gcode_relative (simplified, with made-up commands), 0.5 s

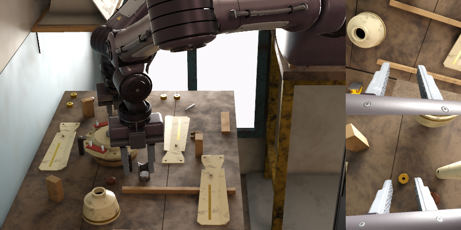R 548 -225 51, 11 -41 -91, -97 -26 0, 34. L 441 167 142, 0 0 -100, -98 -19 0, 42. Base. Camera 286 1169 861, 7 -86 -50, -100 -6 -3

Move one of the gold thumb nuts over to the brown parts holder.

T1 G91 G1 X4.4 Y-14.0 Z-30.2
